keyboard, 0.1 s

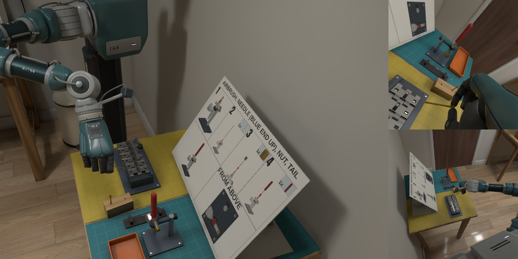R -189 616 602, 0 100 -2, 40 -2 -92, 0, tips 17 35 106, 19 53 108, 7 43 70, -10 41 62, -21 40 56. Camera 703, 4 61 79, 100 -7 0

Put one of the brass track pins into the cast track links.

> a5 f8 w8 i3 e1 l7
